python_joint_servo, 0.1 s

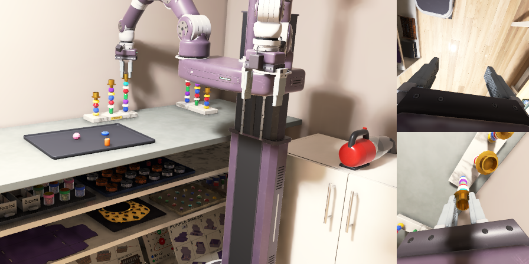R joints 94 44 23 67 0 46 42, 24 -677 201, 0 0 -100, 69 -72 0, 26. L joints 34 6 25 112 0 38 -34, 324 364 309, 0 0 -100, 0 100 0, 94. Torso joints 874. Base. Camera 1281 1111 534, -67 -69 -26, -72 69 5
right.servo_j([1.647, 0.776, 0.403, 1.165, 0.002, 0.799, 0.733])
right.gripper.move(0.026)
left.servo_j([0.589, 0.097, 0.429, 1.960, 0.001, 0.657, -0.590])
left.gripper.move(0.094)
torso.move(0.874)
base.move(0.000, 0.000, 0.000)

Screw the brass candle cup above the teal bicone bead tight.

right.servo_j([1.645, 0.784, 0.397, 1.157, -0.008, 0.811, 0.910])
right.gripper.move(0.000)
left.servo_j([0.589, 0.096, 0.429, 1.961, 0.001, 0.657, -0.590])
